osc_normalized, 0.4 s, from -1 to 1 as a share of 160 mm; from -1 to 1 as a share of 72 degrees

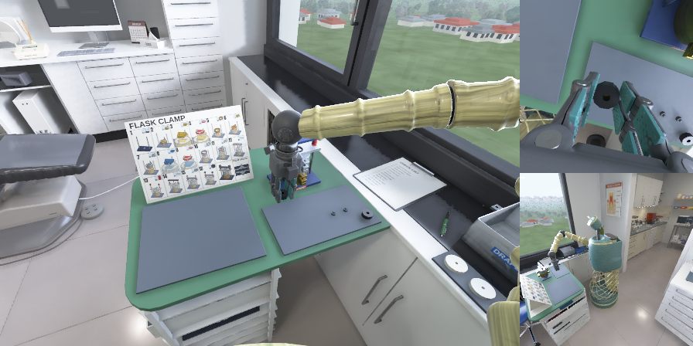R 659 -128 129, 0 1 -100, 29 -96 0, 32. Base. Head -5 40. Camera 135 -8 657, 76 -7 -64, -9 -100 0

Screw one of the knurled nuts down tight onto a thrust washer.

[0.386, -0.050, 0.455, 0.000, 0.000, 0.000, 0.53, 0.000, 0.000, 0.000, 0.000, 0.000]
